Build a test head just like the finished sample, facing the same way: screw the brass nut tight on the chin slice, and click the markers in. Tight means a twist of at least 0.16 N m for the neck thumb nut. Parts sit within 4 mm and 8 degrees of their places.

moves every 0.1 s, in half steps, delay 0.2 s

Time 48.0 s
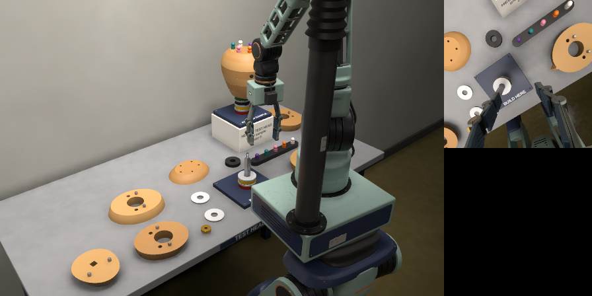C530 R532669555500600500594500533073e557536497

B500494501
hold
hold
hold
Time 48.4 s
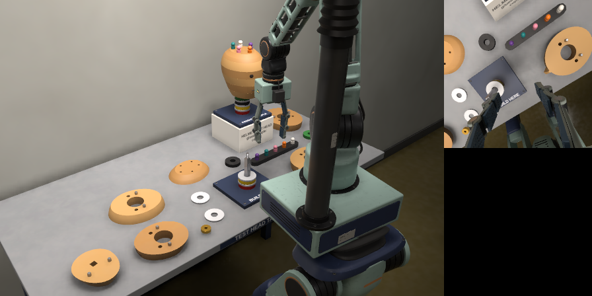C530 R537669557500600500594500533073e562536501

hold
R484516515500498500500
R467534532500494500500
R449554551500490500500
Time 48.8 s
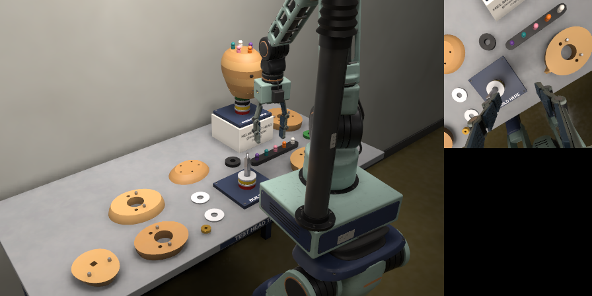C530 R536669557500600500594500533073e562536501

R438564559500490500504
R432570565500490500500
R430572566501488501500
R437572565501488501500
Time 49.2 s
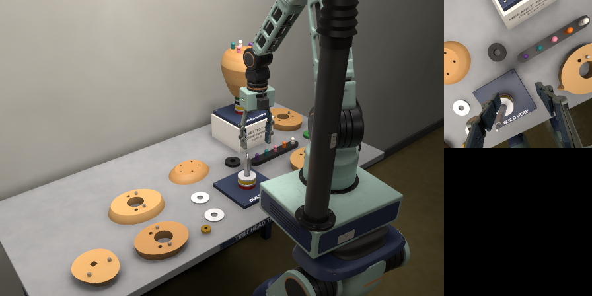C530 R524682569500600499592500540077e558542520

R443572562501490501500
R456560550503492500500
R471544534504494502500
R486522518
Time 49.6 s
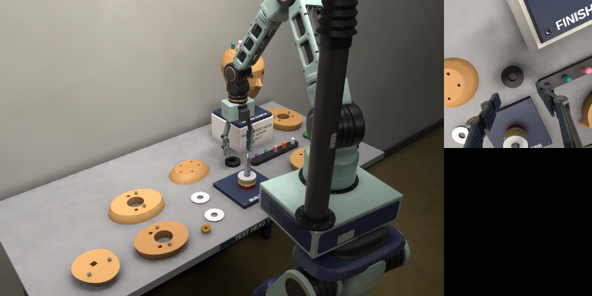C530 R511698582501600499588500547077e548557540

hold
R499498501
hold
hold
